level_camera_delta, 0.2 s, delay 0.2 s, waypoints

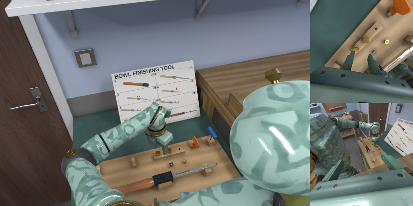R 430 395 408, -91 40 -4, -6 -4 100, 110. L 0 715 558, 9 99 6, 73 -2 -69, 39. Base. Camera 1664, -2 64 77, 100 3 0

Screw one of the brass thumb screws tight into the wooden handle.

R500499499500500500500 L488513514493492508500 B500500500
